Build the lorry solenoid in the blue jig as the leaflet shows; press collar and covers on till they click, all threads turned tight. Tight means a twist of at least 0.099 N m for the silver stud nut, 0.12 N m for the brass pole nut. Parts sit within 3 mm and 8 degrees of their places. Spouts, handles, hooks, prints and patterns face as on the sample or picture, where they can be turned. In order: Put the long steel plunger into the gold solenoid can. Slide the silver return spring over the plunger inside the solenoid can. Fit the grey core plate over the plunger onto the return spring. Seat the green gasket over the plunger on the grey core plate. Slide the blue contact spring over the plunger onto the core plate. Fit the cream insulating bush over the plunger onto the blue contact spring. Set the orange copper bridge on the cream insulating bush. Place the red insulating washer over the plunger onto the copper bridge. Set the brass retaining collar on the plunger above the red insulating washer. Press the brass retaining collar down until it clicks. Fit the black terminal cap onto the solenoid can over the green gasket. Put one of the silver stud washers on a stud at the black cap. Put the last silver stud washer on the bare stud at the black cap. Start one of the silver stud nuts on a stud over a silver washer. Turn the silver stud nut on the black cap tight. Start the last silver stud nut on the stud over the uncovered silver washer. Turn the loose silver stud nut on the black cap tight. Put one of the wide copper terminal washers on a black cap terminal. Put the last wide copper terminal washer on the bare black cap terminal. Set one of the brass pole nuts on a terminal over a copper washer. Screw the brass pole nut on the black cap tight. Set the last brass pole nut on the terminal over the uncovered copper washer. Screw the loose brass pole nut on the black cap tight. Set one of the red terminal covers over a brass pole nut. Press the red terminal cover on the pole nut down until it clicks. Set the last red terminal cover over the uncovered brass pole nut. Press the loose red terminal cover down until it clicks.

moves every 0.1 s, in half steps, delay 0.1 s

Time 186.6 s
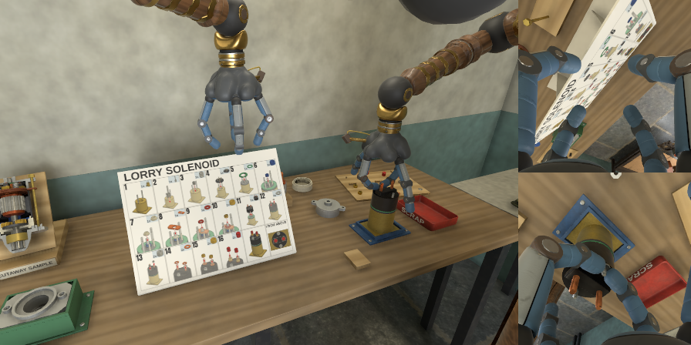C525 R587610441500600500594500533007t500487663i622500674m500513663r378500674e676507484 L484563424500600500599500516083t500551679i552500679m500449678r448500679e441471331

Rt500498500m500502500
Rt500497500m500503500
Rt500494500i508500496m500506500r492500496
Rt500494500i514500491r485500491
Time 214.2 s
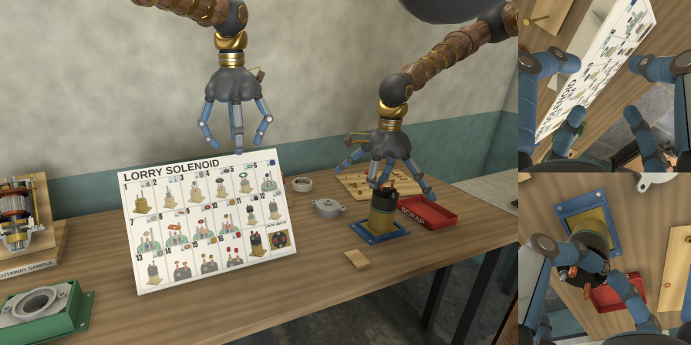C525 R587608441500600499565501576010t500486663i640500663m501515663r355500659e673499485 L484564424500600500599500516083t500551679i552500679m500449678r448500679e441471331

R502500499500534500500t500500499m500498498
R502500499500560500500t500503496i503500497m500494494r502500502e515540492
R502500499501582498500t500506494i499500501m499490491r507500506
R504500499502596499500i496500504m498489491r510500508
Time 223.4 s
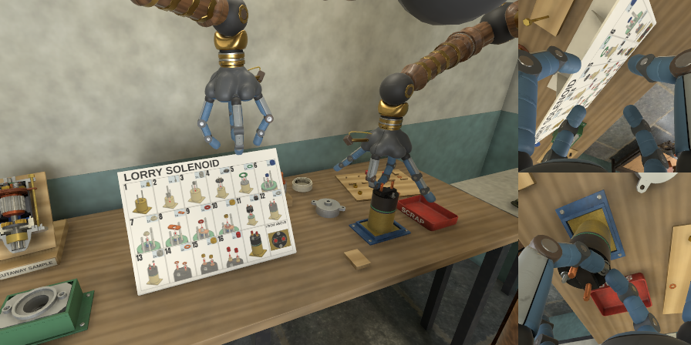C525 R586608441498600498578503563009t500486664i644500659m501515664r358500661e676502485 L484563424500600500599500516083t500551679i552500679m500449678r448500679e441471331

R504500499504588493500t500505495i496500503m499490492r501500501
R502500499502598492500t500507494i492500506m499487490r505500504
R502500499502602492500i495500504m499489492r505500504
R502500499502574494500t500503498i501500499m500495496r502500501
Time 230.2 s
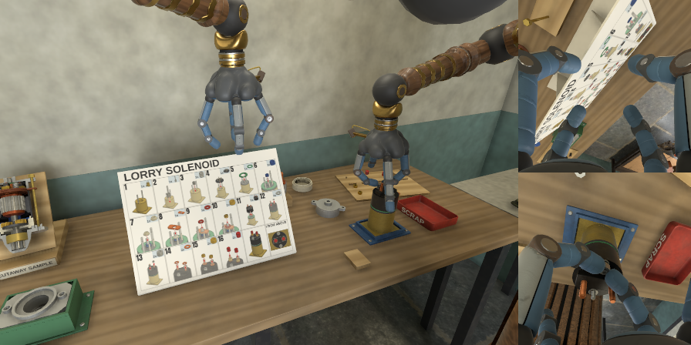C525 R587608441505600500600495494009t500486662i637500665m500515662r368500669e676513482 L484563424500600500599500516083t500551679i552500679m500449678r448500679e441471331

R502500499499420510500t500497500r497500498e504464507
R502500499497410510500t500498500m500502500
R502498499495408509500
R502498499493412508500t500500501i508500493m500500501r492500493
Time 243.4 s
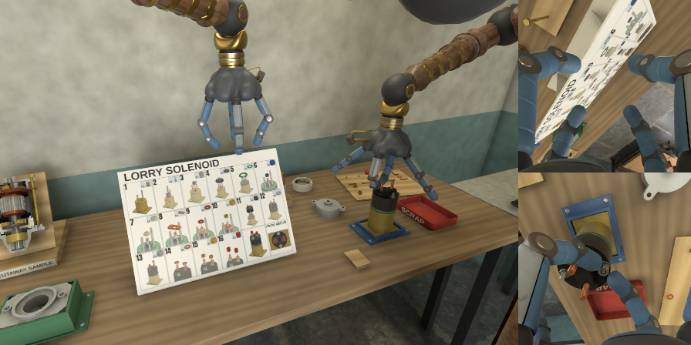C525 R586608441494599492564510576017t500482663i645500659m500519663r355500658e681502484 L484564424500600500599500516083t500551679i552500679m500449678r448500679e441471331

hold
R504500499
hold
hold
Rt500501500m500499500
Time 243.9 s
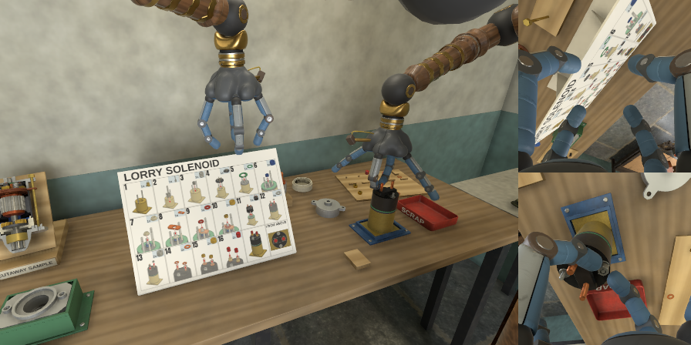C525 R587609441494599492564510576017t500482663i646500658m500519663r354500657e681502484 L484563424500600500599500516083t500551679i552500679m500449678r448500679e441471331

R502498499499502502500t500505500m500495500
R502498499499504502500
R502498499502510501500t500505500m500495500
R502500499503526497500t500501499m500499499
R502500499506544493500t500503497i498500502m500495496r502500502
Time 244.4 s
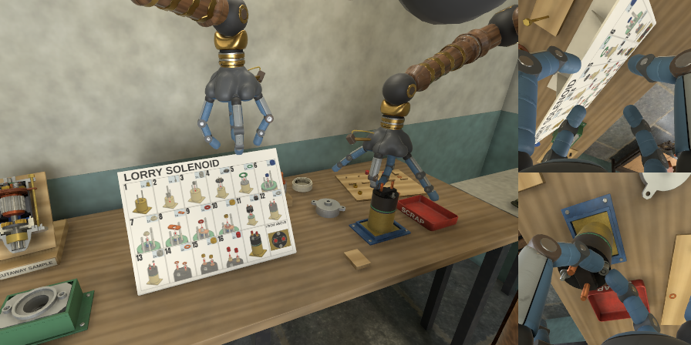C525 R586608441493600493569510572010t500485664i646500658m500515664r354500657e682503484 L484563424500600500599500516083t500551679i552500679m500449678r448500679e441471331

R502500499508564488500t500506495i494500505m500491493r507500506
R502500499508580486500t500508494i492500506m500488491
R501500498507590483500i492500506r508500506
R501500498504598480500i492500506r508500506
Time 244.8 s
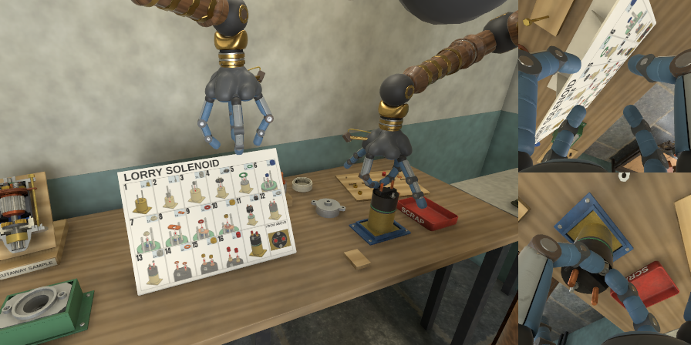C525 R587608441501600500596500528008t500486662i639500663m500514663r360500663e676510483 L484564424500600500599500516083t500551679i552500679m500449678r448500679e441471331

R501500498501582482500t500504498i498500502m500493496r503500502
R503500497500540492500t500500501i503500498m500499499r497500498
R503500497500498500500t500499501i505500496m500501500r495500496
R503500497500466506500t500498500m499501499
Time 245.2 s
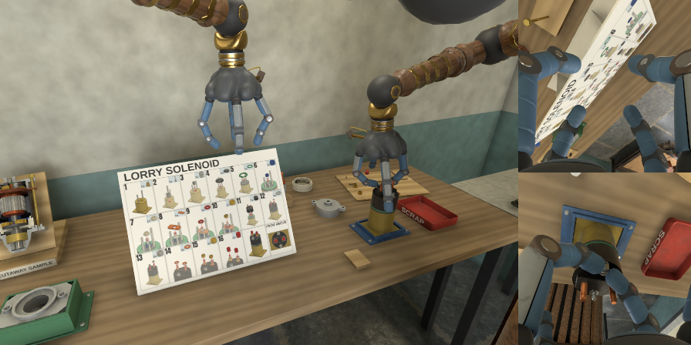C525 R587608441510600498598490482010t500486663i637500665m501515663r362500665e674514482 L484564424500600500599500516083t500551679i552500679m500449678r448500679e441471331

R503500497501440513500t500497499m499502499r498500498
R504498499499420516500t500497499m499502499e526472505
R504498499495410517500m500502500
R504498499491412516500i502500498r498500498
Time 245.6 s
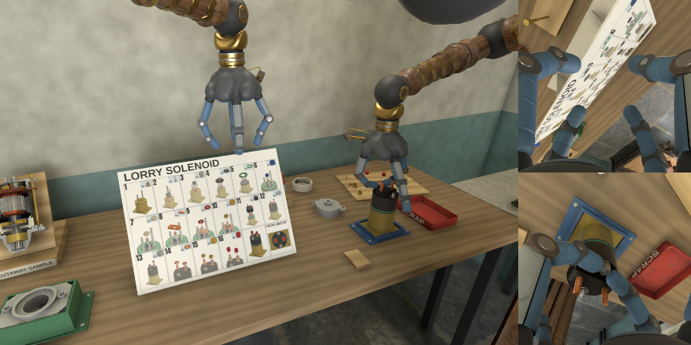C525 R587609441501600500595499531015t500483662i640500662m500518662r360500662e678508484 L484564424500600500599500516083t500551679i552500679m500449678r448500679e441471331

R504498501489416516500t500499501i504500497r496500497
R502500501492436512500t500504501i506500495m500495501r495500496
R502500501496470507500m500495500r496500497
Rt500505500m500495500
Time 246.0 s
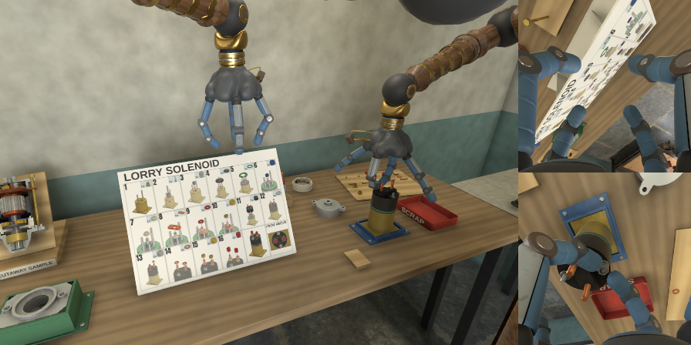C525 R587609441493599492565510575013t500484663i644500659m500517663r355500659e681502484 L484563424500600500599500516083t500551679i552500679m500449678r448500679e441471331

R502498499500504500500t500501499m500498499
R502500499501516498500t500504496i497500503m500494495r503500503
R502500499503534497500t500507494i494500505m500489491r507500506
R502498499507554492500t500508494i492500506m500488491r507500506
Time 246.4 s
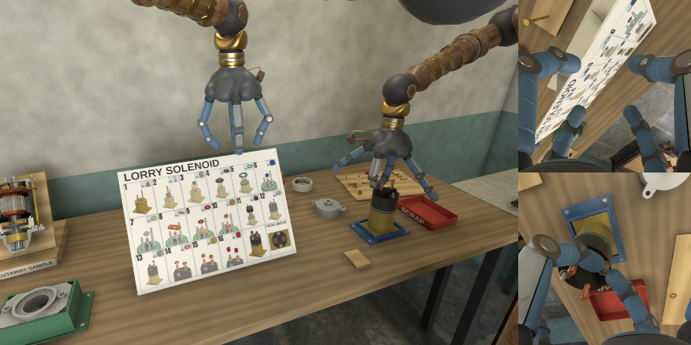C525 R587609441493600493571510570010t500485663i645500658m500515663r355500659e682504484 L484564424500600500599500516083t500551679i552500679m500449678r448500679e441471331

R503498497508570486500i492500506r508500506
R501500496509580484500i492500506r508500506
R501500498506590481500i492500505r508500506
R501498498502598480500t500506496i493500504r507500505e470550489
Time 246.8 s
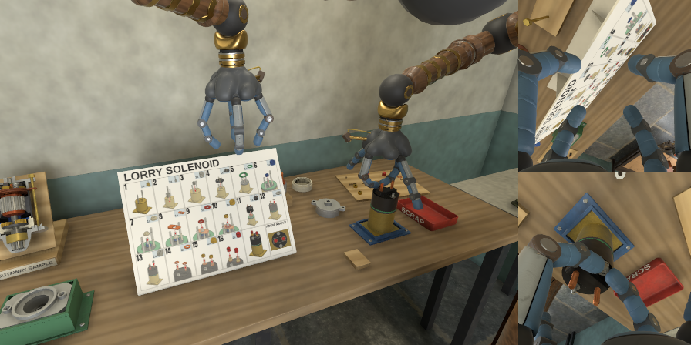C525 R587609441502600500597498523008t500486662i635500666m501515663r365500666e676511483 L484563424500600500599500516083t500551679i552500679m500449678r448500679e441471331

R501500498503572484500t500503498i499500500m499495497r501500500
Rt500499500i506500497m499500500r495500497
R502500499501486502500m499501500
R503498497500458508500t500497500m499501499
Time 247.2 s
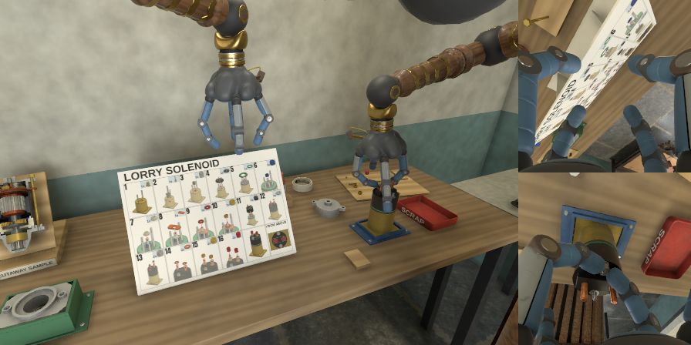C525 R587609441511599498598489483010t500486662i635500666m502516664r366500667e673515482 L484564424500600500599500516083t500551679i552500679m500449678r448500679e441471331

R502498499498434514500t500497500m499502499
R504500499496416520500t500497500
R504500499494410519500m500502499
R504498499493414517500i502500498m500501500r498500498
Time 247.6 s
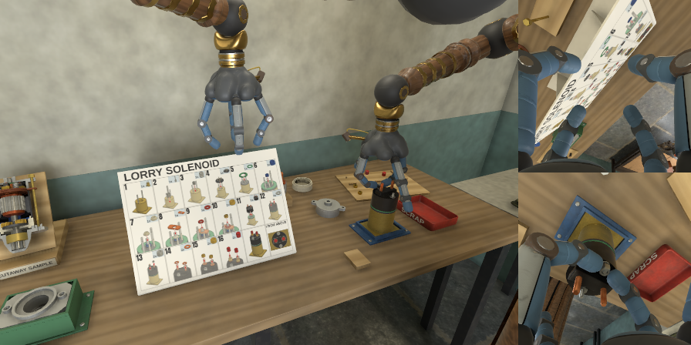C525 R587609441500600499593500536016t500482662i637500665m501518663r363500665e678507484 L484564424500600500599500516083t500551679i552500679m500449678r448500679e441471331

R504498501489420516500i509500493m499500500r491500492
R502498501490444512500t500504501m499496501
R502498501494476507500m499495500
R502500499498498501500t500505500m500495500
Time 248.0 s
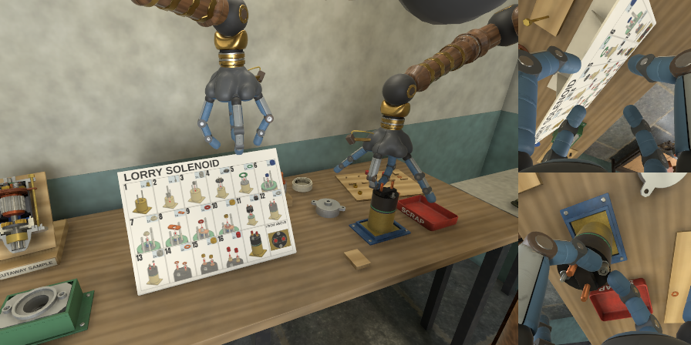C525 R586609441493599491564511576014t500484663i645500659m500517663r356500659e682501484 L484563424500600500599500516083t500551679i552500679m500449678r448500679e441471331

R502500499500508500500t500501499m500499499
R502500499503520497500t500503497i500500499m500495496r502500502
R502500499506536493500t500506495i496500503m500491492r507500506e492522498
R503500497509556490500t500508494i492500506m500488491r508500506
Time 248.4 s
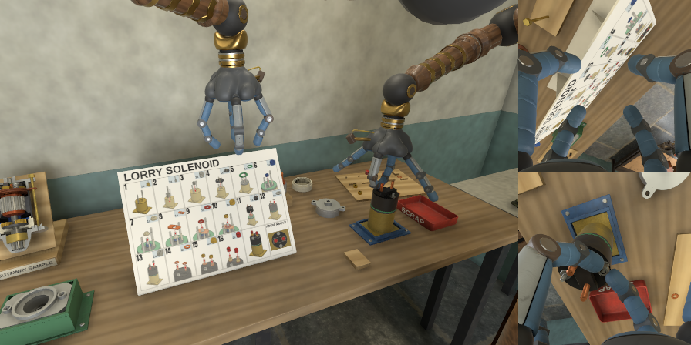C525 R586609441493600493572510569010t500485663i643500660m500515663r355500658e682504484 L484563424500600500599500516083t500551679i552500679m500449678r448500679e441471331

R501498496508574486500t500507495i492500506r508500506
R501498496507584481500t500506496i495500504m498489493r508500506
R501500498506592479500i498500501r508500505
R501500498504594478500t500504497m497491494r506500504
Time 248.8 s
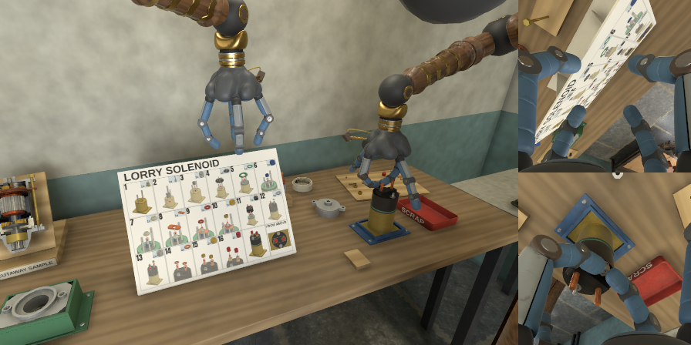C525 R587609441503600500598497519007t500487661i630500671m502514662r365500666e675512483 L484563424500600500599500516083t500551679i552500679m500449678r448500679e441471331

R501500498502562486500t500502499m499497498r499500499
R502500499500518494500t500499500m500500499r494500496
R502500499501480504500t500498500i501500500m500501499
R502500499501454511500t500497500m500502499
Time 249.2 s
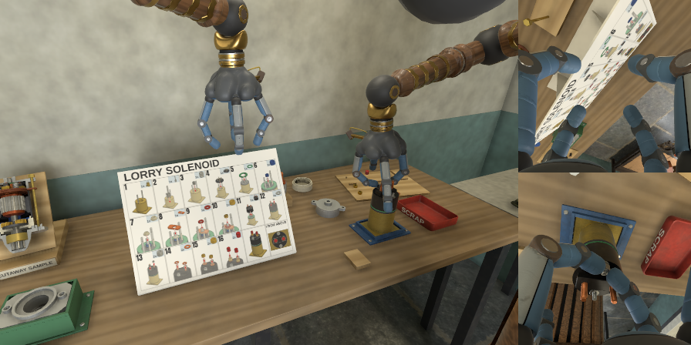C525 R587609441511599498598489484009t500487661i630500670m503515662r365500666e673514482 L484564424500600500599500516083t500551679i552500679m500449678r448500679e441471331

R502498499499432516500t500497500m500502500
R504500499496416520500e534472504
R504498499494412519500m500501500
R504498499491416518500i504500497m499501500r497500498
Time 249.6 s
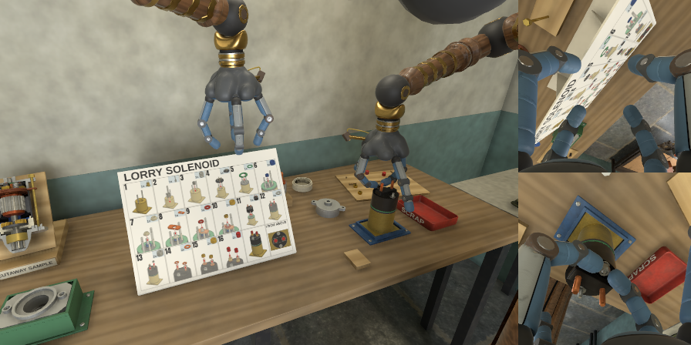C525 R587609441499600499593501538014t500483661i631500670m502517662r363500665e679507484 L484564423500600500599500516083t500551679i552500679m500449678r448500679e441472331

R502498501487422515500t500499502i514500489m498500501r491500493
R502500501491448510500t500503502i515500488m498496501r491500493
R502500501496480505500t500504501
R502498499498500501500t500505500m499495500
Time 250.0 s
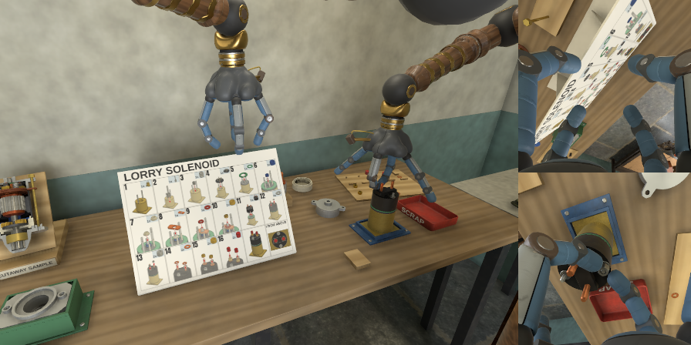C525 R586609441492599491564512576012t500484663i643500660m501516663r355500659e682502484 L484563424500600500599500516083t500551679i552500679m500449678r448500679e441471331

R502498499500506500500t500500499
R502500499502520499500t500503497i500500499m500495496r501500501
R503500497506540493500t500506495i496500503m500491493r506500505
R503500497508560488500t500509494i492500506m500488490r507500506
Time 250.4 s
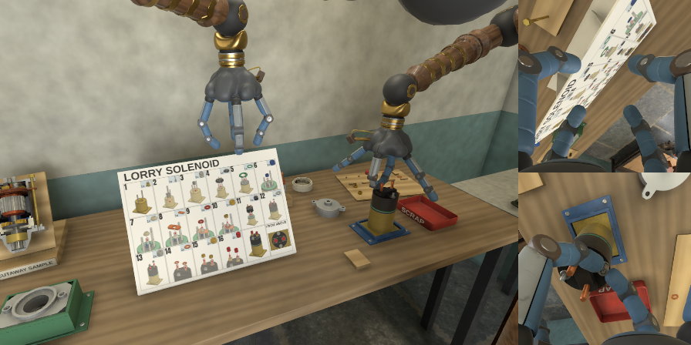C525 R586609441492599493573511568009t500485663i644500659m501514663r355500658e682504484 L484563424500600500599500516083t500551679i552500679m500449678r448500679e441471331

R501498496509574484500i492500506m499489491r508500506e468536497
R501498498510584480500i494500504m499488491r508500506
R501498498507594477500i497500502r508500506
R501498498502592478500t500505496i501500499m499490493r505500503
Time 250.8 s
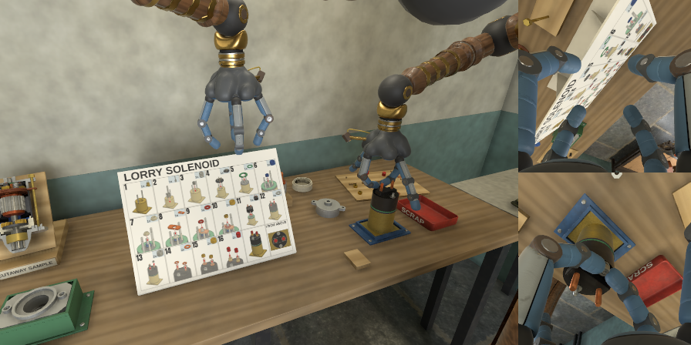C525 R587609441504600500599496517007t500487662i628500671m501514663r364500666e674512483 L484563424500600500599500516083t500551679i552500679m500449678r448500679e441471331

R501500498500556485500t500502499m500497498r499500499
R502500499501514496500t500499500i505500497m499500500r495500496
R502498499501478504500t500498500m499501499
R503498497501452511500t500497500m499501499
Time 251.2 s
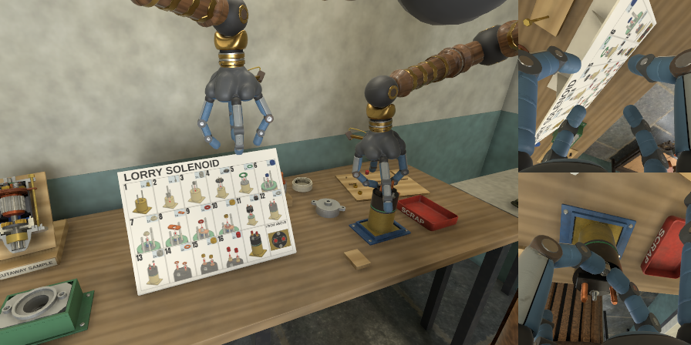C525 R587609441511599498598489485010t500487662i627500672m502516664r364500665e672514483 L484564424500600500599500516083t500551679i552500679m500449678r448500679e441471331

R503500497499430518500t500497500m500502499
R504500499496414522500t500497500m500502499e541470503
R504498501494414521500m500502499
R504498501491420518500
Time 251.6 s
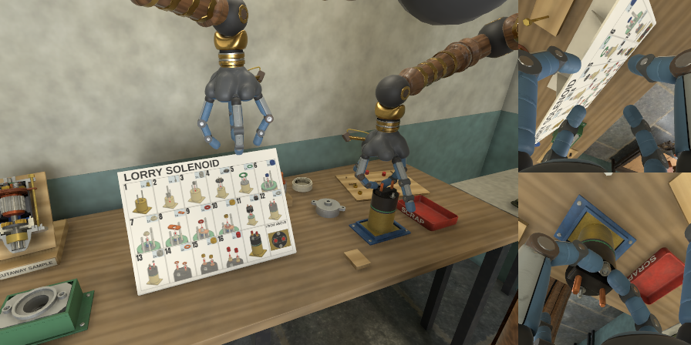C525 R587609441499600499592501539016t500483662i630500670m501518663r363500664e679507484 L484563423500600500599500516083t500551679i552500679m500449678r448500679e441471331

R504498501489424516500i508500494r496500497
R502500501491448510500t500499500i507500495m499500500r494500495
R502498499494478505500r493500495
R502498499t500499501i505500496r495500496
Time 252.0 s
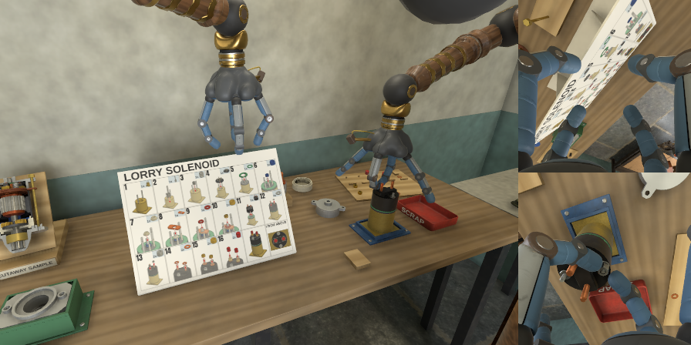C525 R586609441492599490564513576018t500482662i635500667m501519662r359500661e683502484 L484564424500600500599500516083t500551679i552500679m500449678r448500679e441471331

Ri505500495
Rt500501500i509500492r500500499
R502498499500502500500t500505500m500496500
Rt500505500
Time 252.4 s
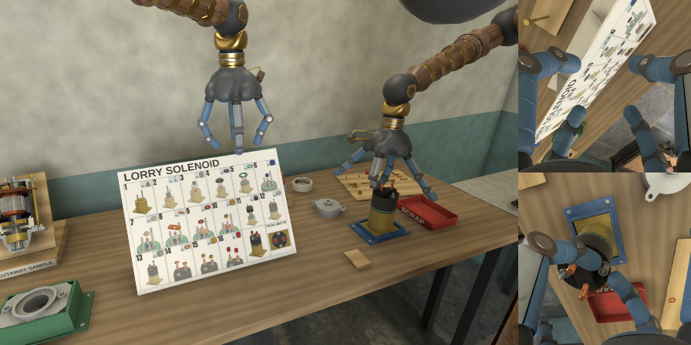C525 R587609441492599490564513576018t500482663i638500664m500519662r358500661e683502484 L484563424500600500599500516083t500551679i552500679m500449678r448500679e441471331

R504498499500504500500t500505500m500495500
R504498499502508501500t500499500m500495500
R502498499505520497500t500499499m500495500
R503500497506538493500t500503498m500499499
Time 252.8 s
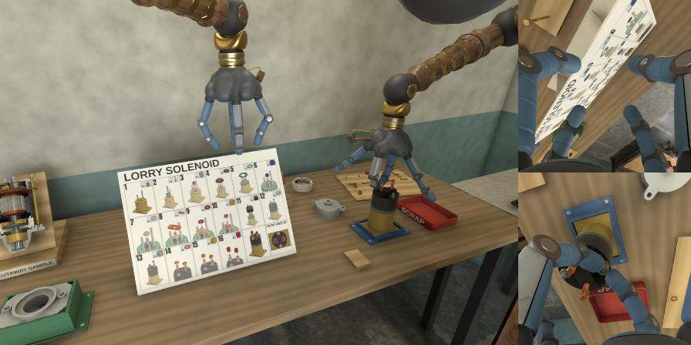C525 R587608441492599491568512573010t500484664i642500661m500514663r360500662e683503484 L484564424500600500599500516083t500551679i552500679m500449678r448500679e441471331

R501500496508558488500t500507496i502500498m500496495r497500497
R501500496509574484500t500509495i498500502m499491492r501500501e468538497
R501500498508584479500t500509495i494500505m498488491r505500504
R501500498505594476500t500507495i493500506m499488491r506500505
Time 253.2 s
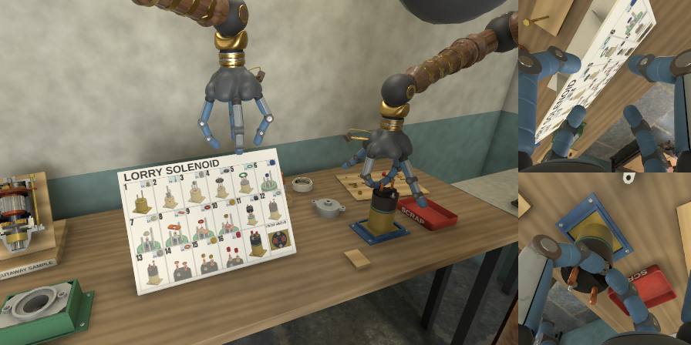C525 R587608441499600499594501534008t500487662i640500663m501515663r362500664e677510483 L484564424500600500599500516083t500551679i552500679m500449678r448500679e441471331

R502500499503594476500t500505497i495500504m499491493r504500503
R503500497503558484500t500501499i501500499m500497498r498500499
R503500497501512496500t500499500i505500496m501500500r495500496
R503500497500476506500t500498500m500501500
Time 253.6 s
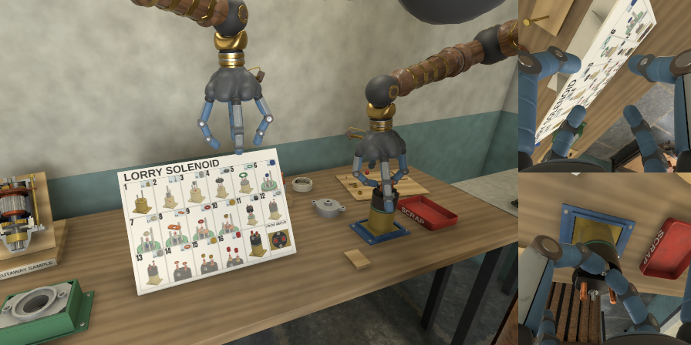C525 R587608441512599498597487482008t500487662i635500667m501515663r365500667e672515482 L484564424500600500599500516083t500551679i552500679m500449678r448500679e441471331

R505500497501452513500t500497500m500502500
R505500497499430516500t500497500m500503500
R504500499496414522500t500497500m500503500
R504498501491414522500i504500497r496500497e548470501
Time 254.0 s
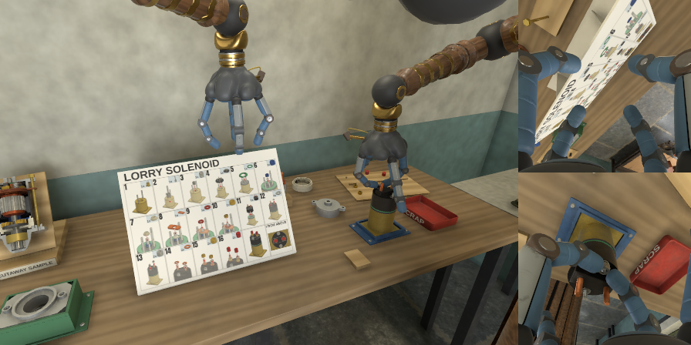C525 R587609441503600500597497523014t500484662i636500666m501517663r364500666e677508483 L484563423500600500599500516083t500551679i552500679m500449678r448500679e441471331

R504498501491420518500i506500495r493500495
R502498501489424516500t500501501i509500492m499499500r490500491
R502500501490448512500t500504501m499495500
Rt500505500
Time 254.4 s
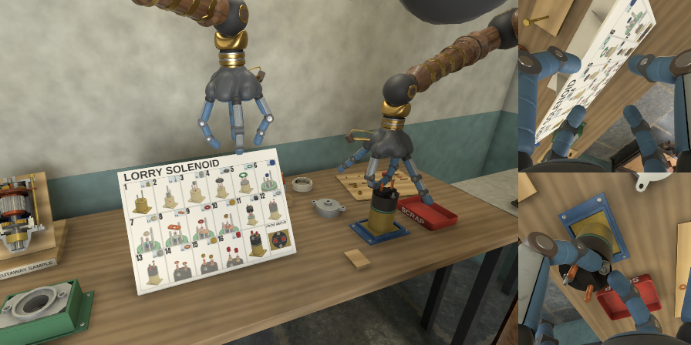C525 R587609441492599491567512573016t500483663i641500662m500518663r359500662e683502484 L484563424500600500599500516083t500551679i552500679m500449678r448500679e441471331

R502498499498500501500t500501500m500495500
R502498499500506500500t500499499
R502500499503520497500t500503497i504500497m500495496r496500496
R503500497506540493500t500507495i500500499m500492493r499500499
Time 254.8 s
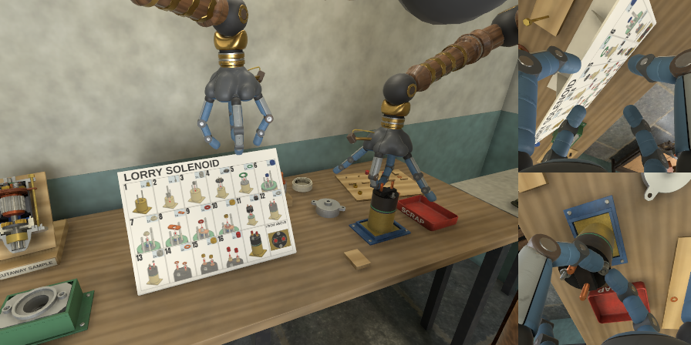C525 R587609441491599490567513573011t500484663i642500661m500514664r359500662e684503484 L484564424500600500599500516083t500551679i552500679m500449678r448500679e441471331

R501500496510560488500t500510494i495500504m500489490r503500503
R501498496509574482500i492500506r506500505
R501498498509584478500t500507496i492500506m499488491r507500505e455538497
R501500498507594475500i492500506r507500505
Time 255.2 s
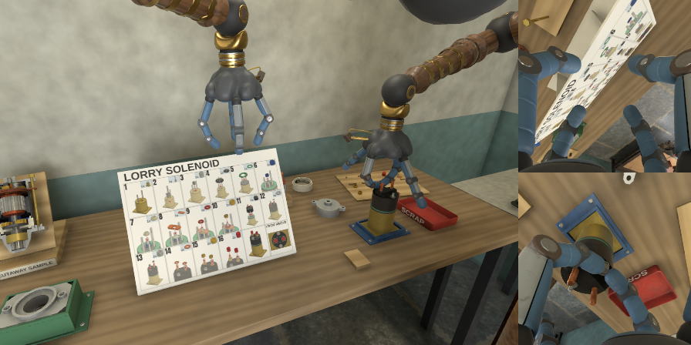C525 R587609441500600498594501534008t500487662i637500665m500514663r364500666e677510483 L484563424500600500599500516083t500551679i552500679m500449678r448500679e441471331

R502500499503594476500t500505497i495500503m499490493r503500502
R502500499501558484500t500501499i501500499m500496498r498500498
R503500497502512494500t500499500i505500496m500501500r495500497
R503500497503476505500t500498500
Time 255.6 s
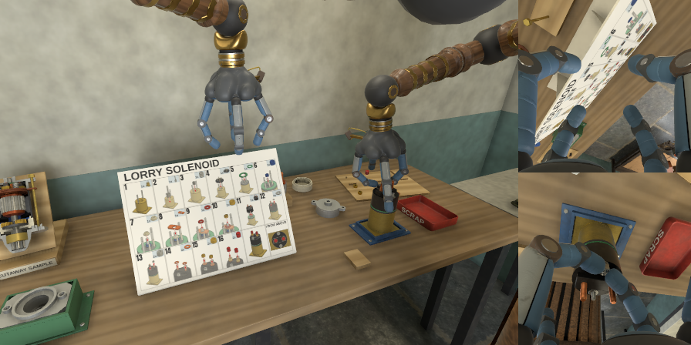C525 R587608441513599497597487482009t500487662i633500668m500515664r368500668e671515482 L484564424500600500599500516083t500551679i552500679m500449678r448500679e441471331

R503500497501452513500t500498500i503500498m500502499r498500499
R505500497497430518500t500497500m500502500r499500500
R504500499495414524500m500503500
R504498501493414525500e552472500
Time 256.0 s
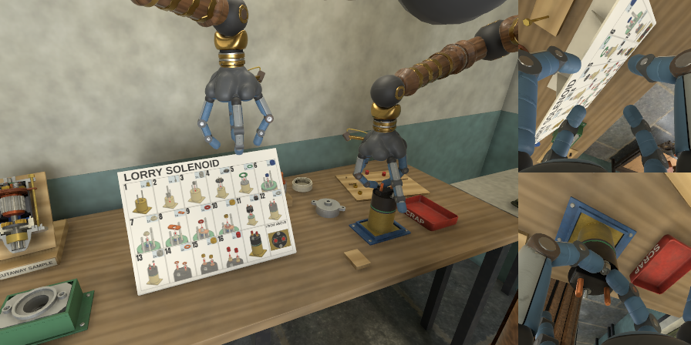C525 R587609441503600500597497523014t500484662i637500665m500517663r364500666e677509483 L484563423500600500599500516083t500551679i552500679m500449678r448500679e441471331

R504498501490420520500t500499500i502500499r498500498
R504498501487424517500t500500501i509500493m500498500r489500490
R504498501490448512500t500504501m500494500
hold
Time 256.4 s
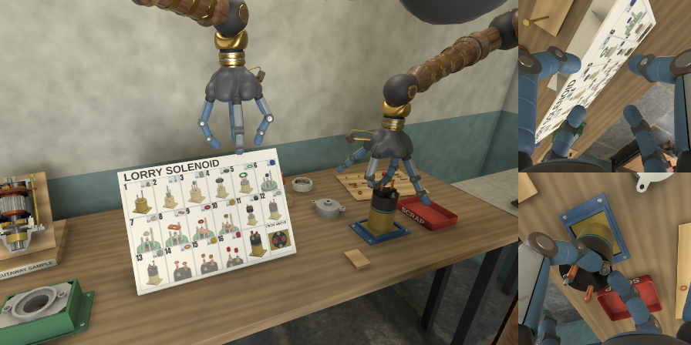C525 R587609441492599491567513573016t500483663i642500661m500518663r364500666e684503484 L484563424500600500599500516083t500551679i552500679m500449678r448500679e441471331

R502500499499500502500t500499500m500494499r492500493
R502500499500508500500t500501499m500498498
R502500499503522497500t500504497i499500501m500494495r496500496
R501500496507538492500t500508495i495500504m500490492r501500501
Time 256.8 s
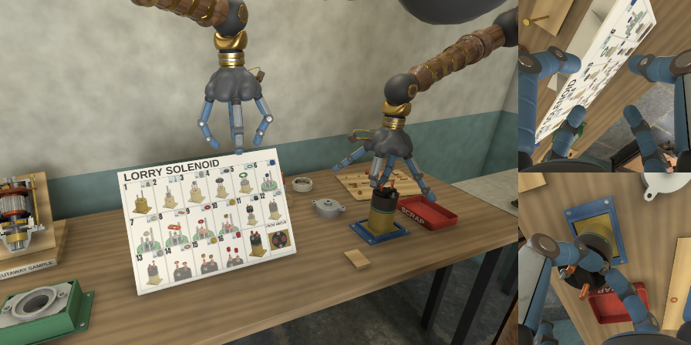C525 R587609441491599490567514573010t500484663i645500658m500514663r358500661e684503483 L484563424500600500599500516083t500551679i552500679m500449678r448500679e441471331

R501500496508556486500t500509494i491500508m499488491r506500504
R501500496509572482500r507500505
R501500498510582480500t500507496i492500506r507500505e457540496
R501500498507592475500i492500506r508500505
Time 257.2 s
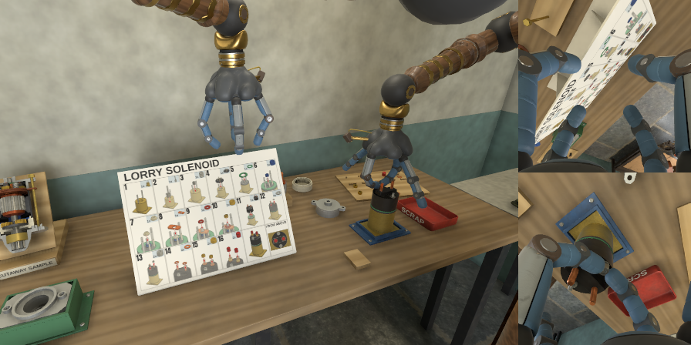C525 R587609441500600499594501535008t500487662i637500665m500514663r365500666e677510483 L484564424500600500599500516083t500551679i552500679m500449678r448500679e441471331

R501500498503594474500t500505497i494500504m500490492r506500504
R501500498501562482500t500502499i501500499m500496498r500500499
R503500497500518494500t500499500i505500496m500501500r495500497
R503500497501480504500t500498500
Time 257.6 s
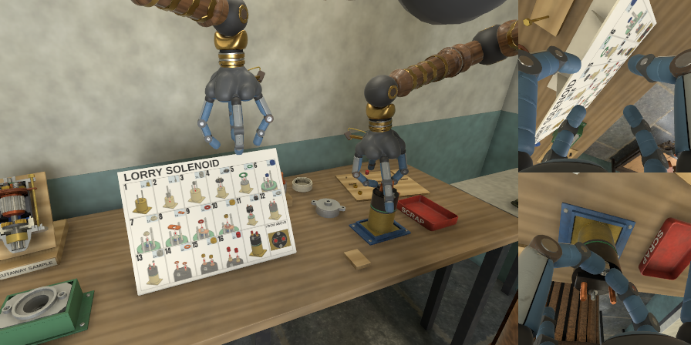C525 R587609441514599497597486482009t500487662i632500668m501515664r370500669e671515482 L484564424500600500599500516083t500551679i552500679m500449678r448500679e441471331

R505500497501454513500t500497500m499501500
R504500499499432518500t500497500m499502500
R504500499495416524500t500497500m500503500
R504498499493414525500t500499500m500503499
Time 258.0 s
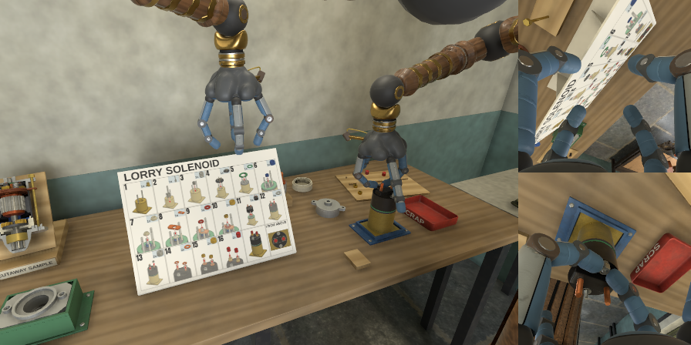C525 R587609441504600500598496521014t500484662i637500665m500517664r365500667e676509483 L484563423500600500599500516083t500551679i552500679m500449678r448500679e441471331

R504498501489420522500i502500499r498500498
R504498501489426518500t500499500i505500496r494500495
R502500501490444512500t500504501i508500493m500495500r489500491e527486500
Ri506500494
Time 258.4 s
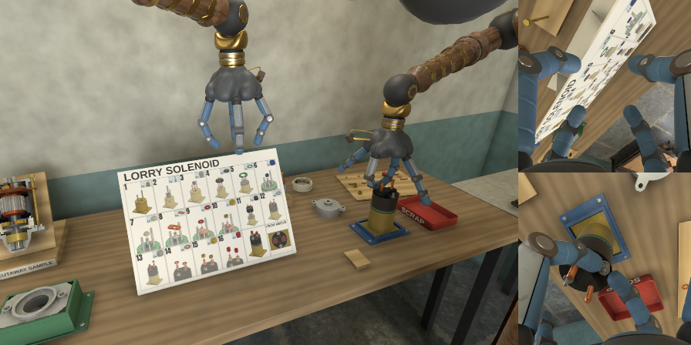C525 R587609441492599491569512572017t500482662i640500663m500519663r362500664e684503484 L484563424500600500599500516083t500551679i552500679m500449678r448500679e441471331

Rm500495500
R502498499500506500500t500498500m500494499
R504500499503518497500t500502498i505500496m500496497
R502500499506536493500t500505496i502500498m500492494r504500503
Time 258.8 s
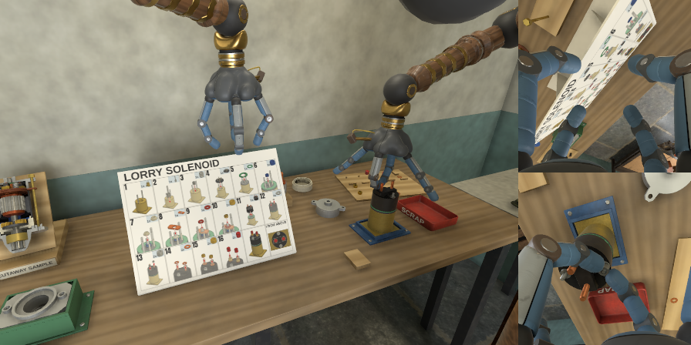C525 R587609441491599490567514573011t500484663i641500662m500514664r354500658e684504483 L484564424500600500599500516083t500551679i552500679m500449678r448500679e441471331

R501500496509554490500t500509494i498500502m499490491r507500506
R501498496509568484500i493500505m499489491r508500506
R501498496510578480500t500508495i492500506m499488490r508500506
R501500498507590475500i493500505r508500506
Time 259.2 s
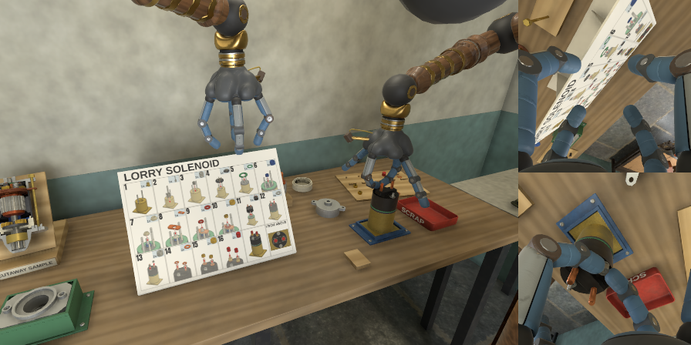C525 R587609441498600498592502538008t500487662i636500666m500514663r362500664e678509483 L484563424500600500599500516083t500551679i552500679m500449678r448500679e441471331

R501500498504598472500t500506496i493500505m500489491r507500505
R501500498502570480500t500502498i499500501m500495496r501500501
Rt500499500i504500497m499500500r496500497
R503500497501486502500t500498500m499501500
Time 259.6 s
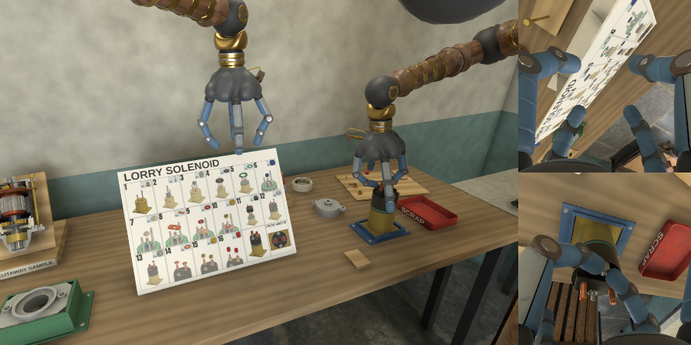C525 R587609441513599497597486482009t500487661i631500670m501515664r367500668e671515482 L484564424500600500599500516083t500551679i552500679m500449678r448500679e441471331

R505498497501458511500t500497501m499501500
R504498499499436518500t500497500i505500496m499502499
R504500499495418524500t500497500i505500496m500503500
R504500499493412523500t500499500m500502500e549474502
